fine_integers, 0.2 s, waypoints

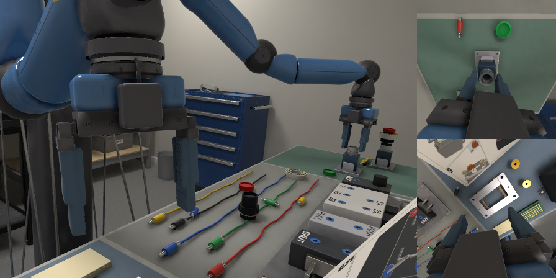R 496 -289 143, 14 -2 -99, -46 -89 -4, 94. L 566 549 83, 0 0 -100, -98 18 0, 42. Base. Camera 701 -483 273, -54 82 -21, 83 56 7
49637,-28948,14305,-30332,7417,-2219,9400,56570,54915,8281,-20055,24136,4,4175,0,0,0

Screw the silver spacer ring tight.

49652,-28958,14302,-30330,7417,-2219,9400,56520,54827,8235,-25391,18444,22,4674,-3,-3,3
